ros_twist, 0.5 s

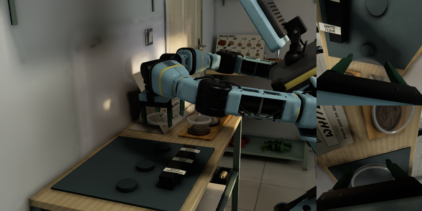R 612 -5 929, 0 13 -99, -99 14 2, 93. L 631 125 929, -2 -12 -99, 99 -14 0, 93. Base. Camera 289 1340 1370, 26 -92 -28, -97 -26 -3

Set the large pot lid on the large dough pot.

right_twist: {linear: {x: 0.000, y: 0.000, z: 0.000}, angular: {x: 0.00, y: 0.00, z: 0.00}}
right_gripper: {position: 0.092}
left_twist: {linear: {x: 0.000, y: 0.000, z: 0.000}, angular: {x: 0.00, y: 0.00, z: 0.00}}
left_gripper: {position: 0.092}
cmd_vel: {linear: {x: -0.022, y: -0.019}, angular: {z: -0.123}}
